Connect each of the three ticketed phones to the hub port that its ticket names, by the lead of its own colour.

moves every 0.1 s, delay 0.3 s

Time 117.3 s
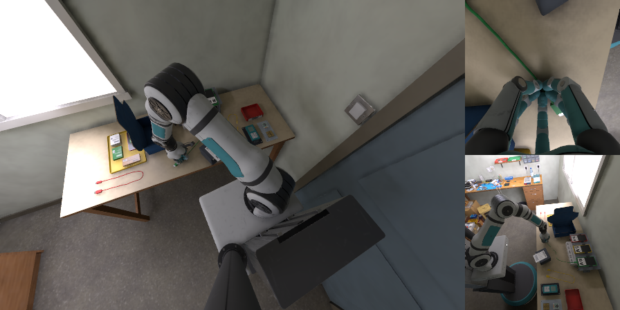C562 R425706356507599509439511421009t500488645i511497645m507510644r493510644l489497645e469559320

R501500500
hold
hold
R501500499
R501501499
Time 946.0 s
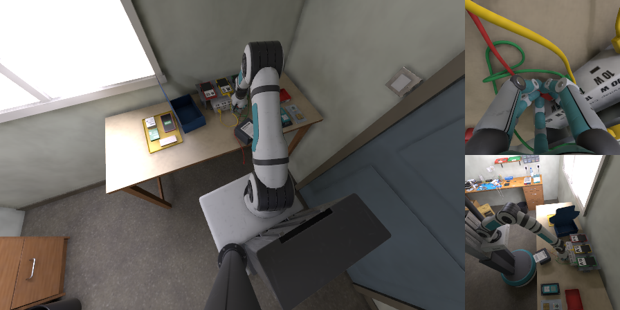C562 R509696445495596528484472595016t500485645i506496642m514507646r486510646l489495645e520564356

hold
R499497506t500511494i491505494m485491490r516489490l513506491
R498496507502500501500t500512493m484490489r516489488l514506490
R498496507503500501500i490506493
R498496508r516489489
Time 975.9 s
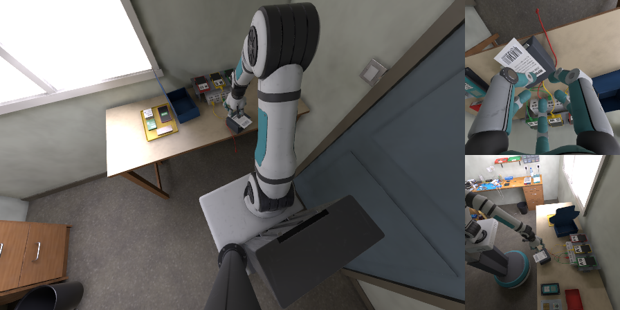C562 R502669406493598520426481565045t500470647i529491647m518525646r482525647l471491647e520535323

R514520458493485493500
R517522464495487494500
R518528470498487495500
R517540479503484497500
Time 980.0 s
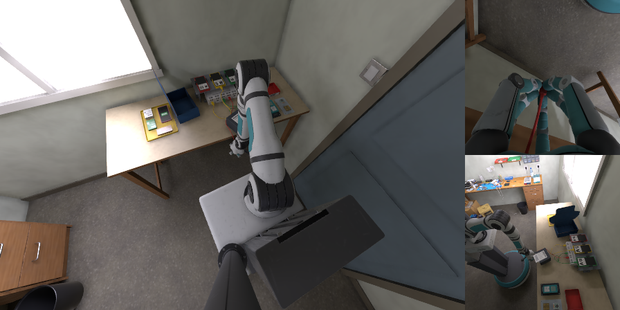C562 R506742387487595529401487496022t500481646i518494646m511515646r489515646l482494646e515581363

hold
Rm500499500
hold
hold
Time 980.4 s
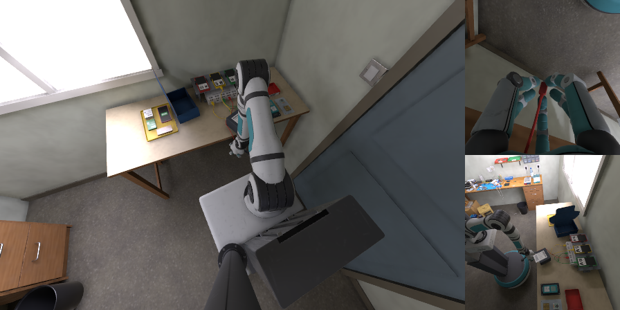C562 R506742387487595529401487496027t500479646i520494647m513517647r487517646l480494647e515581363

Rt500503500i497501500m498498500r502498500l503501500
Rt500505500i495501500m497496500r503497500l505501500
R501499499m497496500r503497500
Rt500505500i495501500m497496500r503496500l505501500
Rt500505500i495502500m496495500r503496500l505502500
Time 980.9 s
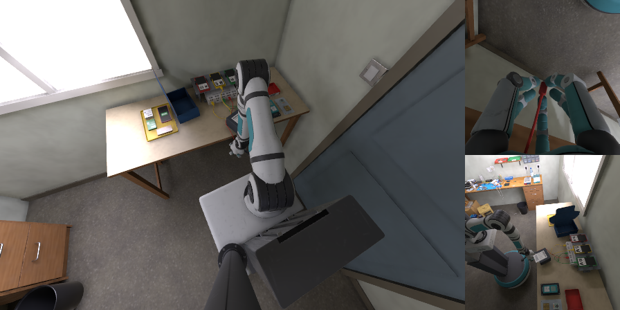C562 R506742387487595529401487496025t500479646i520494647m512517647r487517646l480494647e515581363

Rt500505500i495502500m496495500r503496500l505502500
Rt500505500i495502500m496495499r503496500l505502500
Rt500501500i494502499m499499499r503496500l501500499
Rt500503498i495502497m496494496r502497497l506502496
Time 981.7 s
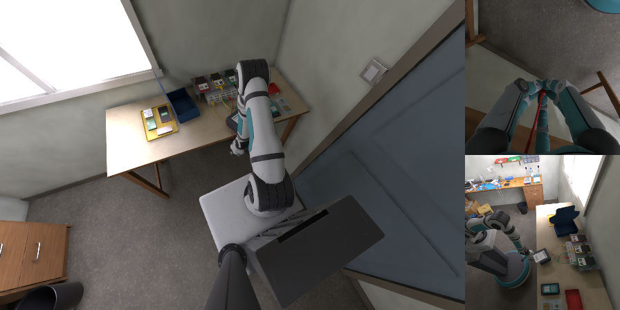C562 R506742387487595529401487496010t500488647i511496648m508511648r493510647l487495647e515581363

Rr508489492
hold
hold
hold
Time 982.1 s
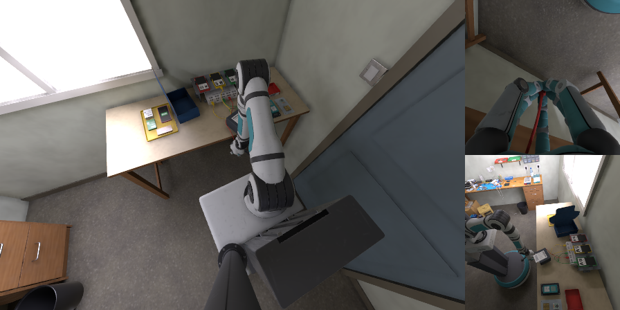C562 R506742387487595529401487496007t500489646i510496646m507510647r493510646l488496647e515580363

hold
Rt500515490i479507484m484479482r513482485l524508483
Rt500524483i468511472m478470470r519473473l534512471
R500498500t500525480i466511468m476468465r521471469l536513466
Rt500525481
R501497499i467511469l536513467
R501496499m476469466
R501494499
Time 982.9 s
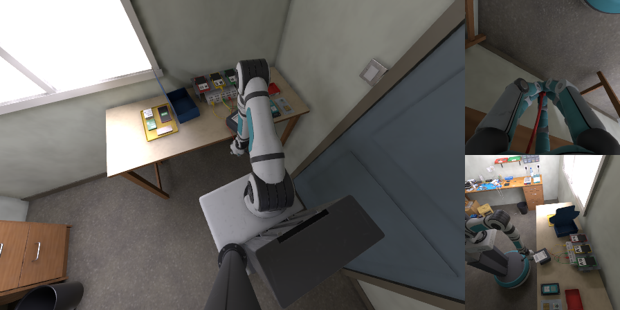C562 R506741388487595529401487496005t500491645i509497645m507509647r494509645l489496646e515580363

R500494499
R500495500
R500496500
hold
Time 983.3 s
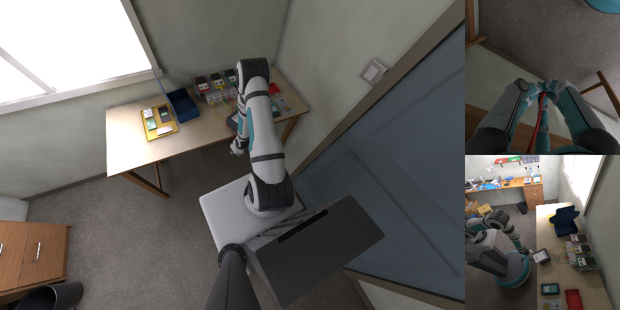C562 R506740387487595529401487496005t500491645i509497645m507509647r494509645l489496646e515578363

hold
hold
hold
hold
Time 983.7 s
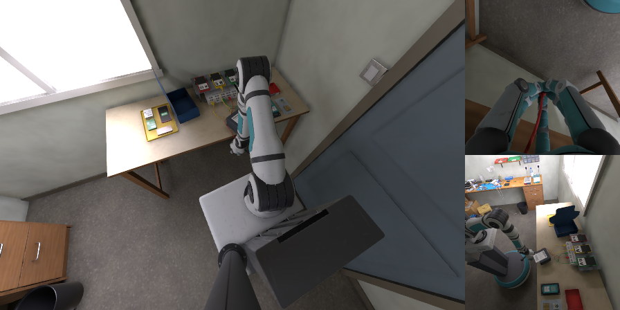C562 R506739388487595529401487496005t500491645i509497645m507509647r494509645l489496646e515578362

R501499500
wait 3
R500496497500499501500
R499493493499499501500
R499490490498499501500
R498488488498499500500t500523482i467512469m475469465r520471469l535514468
R499484488497500500500
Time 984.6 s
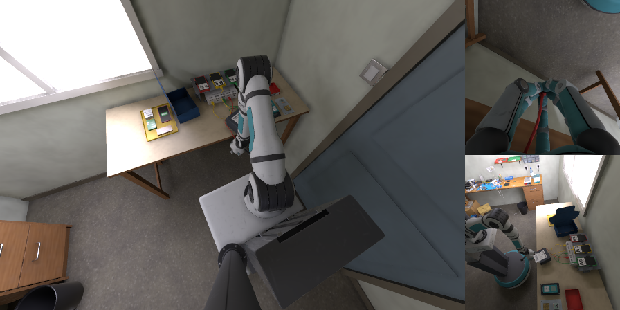C562 R506737386486595528401487495005t500491645i509497645m507509647r494509645l489496646e516576362

R499482487496500500500
R499478489496501498500
R499475492496502497500
R498471499496502496500
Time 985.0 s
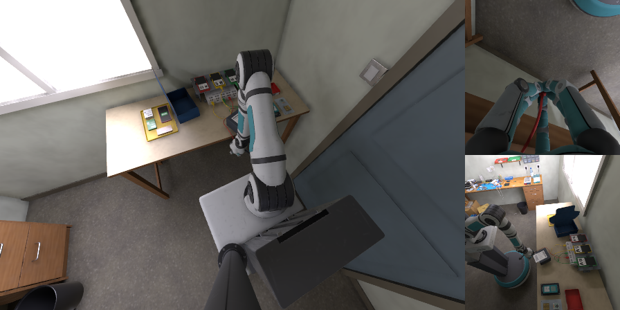C562 R505732382485596524401486495005t500491645i509497645m507509647r494509645l489496646e516572359

R497470505497502496500
R497476505498503497500
R498485502498504498500
R498490501498504499500
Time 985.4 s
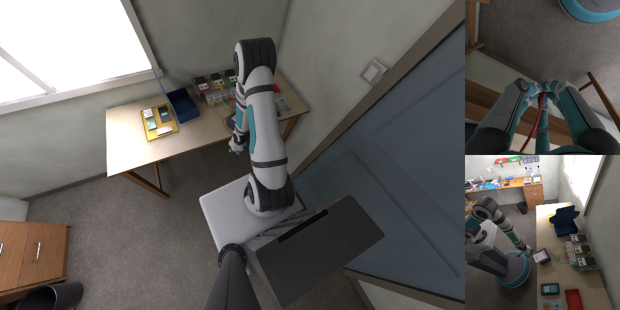C562 R504719381491598519400491499005t500491645i509497645m507509647r494509645l489496646e514558350

R498491501499504499500
R498490501499504499500
R498489501499505499500
R498490501498505499500
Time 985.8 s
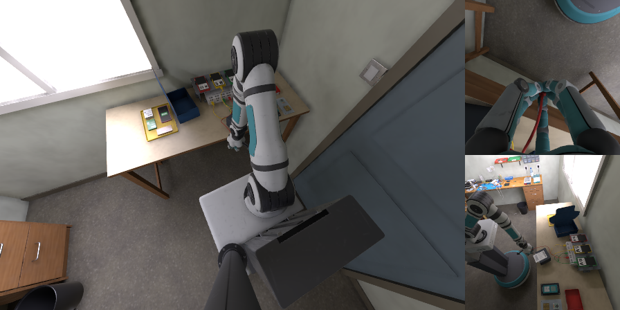C562 R503714382495598517400494505005t500491645i509497645m507509647r494509645l489496646e512554346

R498490501498505500500
R494486500497506500500
R485475497494511501500
R478469496492514501500
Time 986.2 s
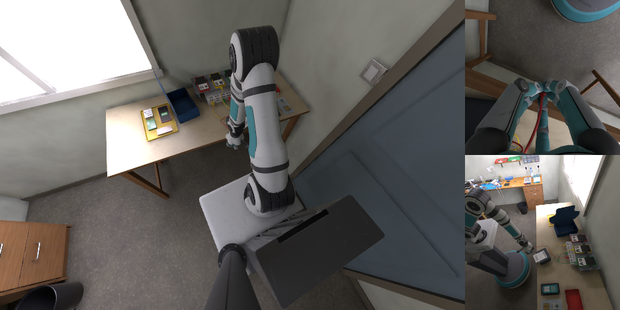C562 R502710382498599515401496512005t500491645i509497645m507509647r494509645l489496646e512551343

R479472497493511501500
R481477503495508501500t500523483i468512470m474469464r520470468
R481478512497511501500
R480477520500517501500
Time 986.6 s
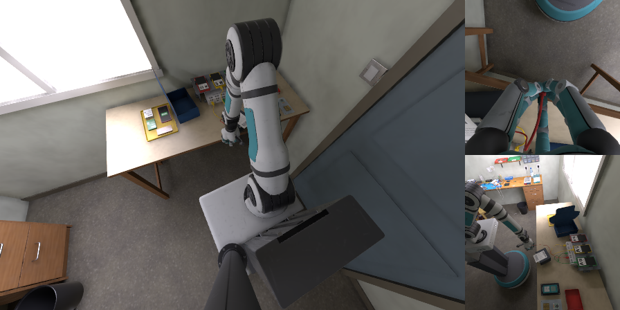C562 R494699381499600506404497529005t500491645i509497645m507509647r494509645l489496646e510545335

R480476526502524502500
R481476528503529504500
R485480528504533505500
R489484527505536507500
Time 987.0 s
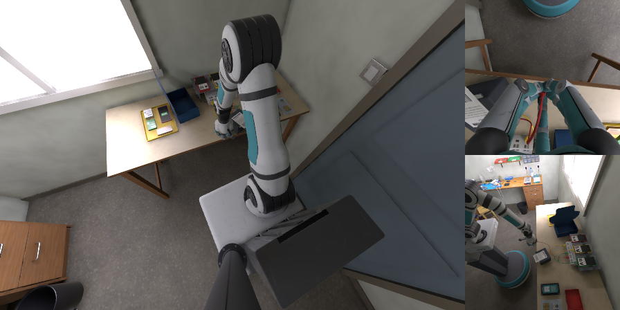C562 R486691387498600505412496547005t500491645i509497645m507510647r494509645l489496646e508543332

R490487528506538509500t500524481i466511468m477468465r521471469l536512467
R491487529507538510500
R493489528507536511500
R494490526507533512500
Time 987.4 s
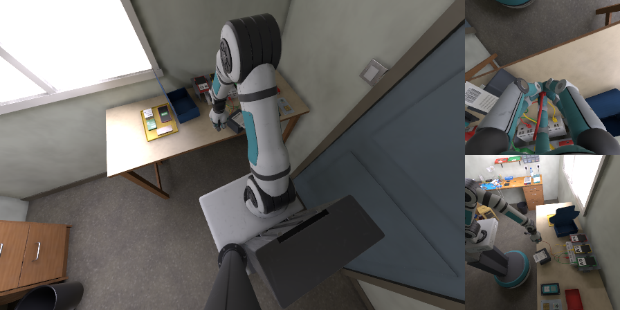C562 R480683400494599513446486583005t500491645i509497645m507510647r494509645l489496646e508542331

R496492522506529511500
R498493518505524510500
R500494514504520509500
R501496510503514507500
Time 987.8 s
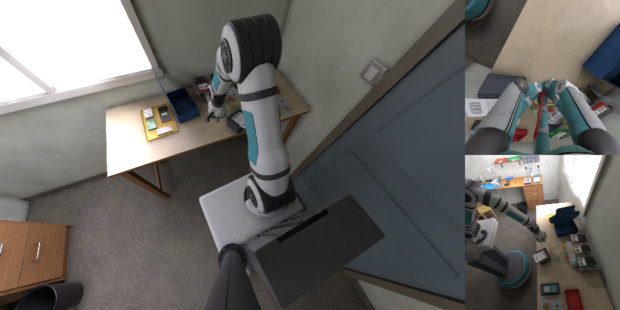C562 R476678413489595528503472596005t500491645i509497645m507509647r494509645l489496646e508543332

R501497505502507504500
hold
hold
hold
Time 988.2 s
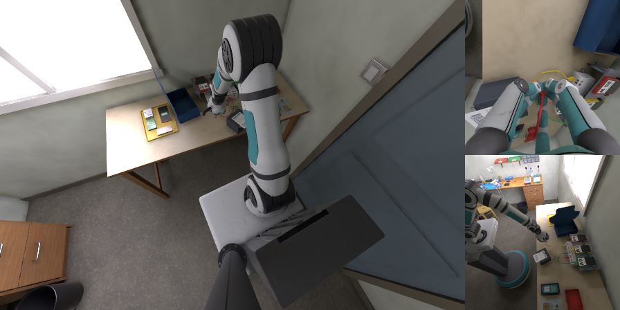C562 R475677418486593535526469592005t500491645i509497645m507509647r494509645l489496646e509543332

R499499504502506503500
R497498509504514508500
R496497513505520512500
R496496515506522515500
R497497512505517512500
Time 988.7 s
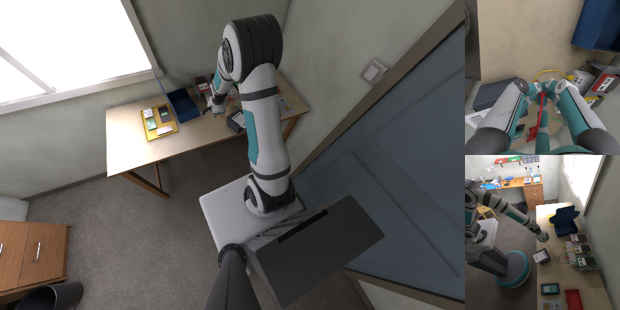C562 R475676420485591538533468589005t500491645i509497645m507509647r494509645l489496646e509543332

R500499506502510507500
R500499503501506504500
R499499503502505504500
R499498503502505504500
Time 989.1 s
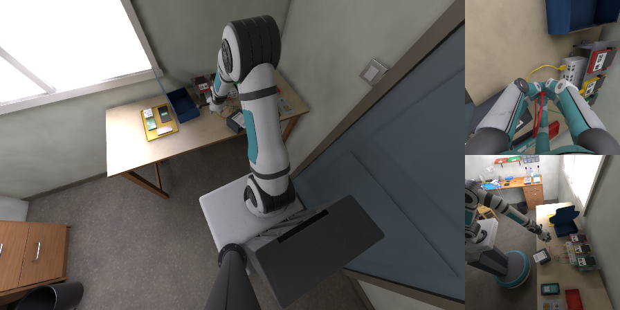C562 R473675426481585548561471574005t500491645i509497645m507509647r494509645l489496646e508544333

R500499503502505504500
R501499504502505504500
R500499503501505505500
R499498503501505505500
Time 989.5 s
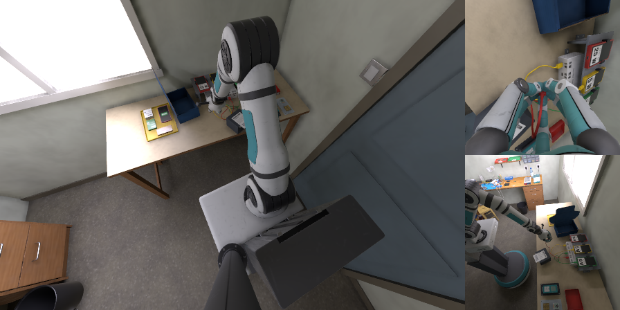C562 R472675427480583552568474568005t500491645i509497645m507509647r494509645l489496646e508544334

R499498503501505505500
R500498503501505505500
R500498504501505505500
R500499505502507507500
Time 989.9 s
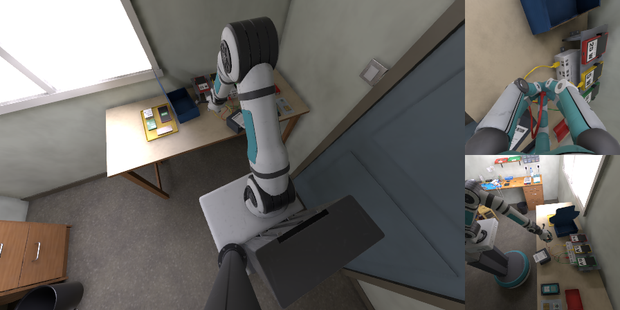C562 R472675429480581555574476563005t500491645i509497645m507509647r494509645l489496646e508545334

R498499510504514515500
R496499516505522524500
R494499518505524528500
R494500518506522530500
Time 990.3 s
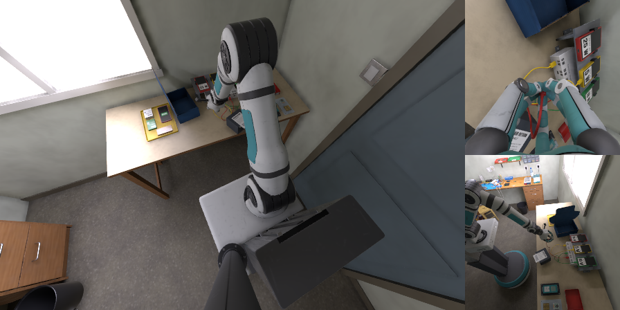C562 R471674432477577559583483553005t500491645i509497645m507509647r494509645l489496646e508546336

R493503518506518530500
R493505518506515529500
R492506518506512528500
R492506518506509526500
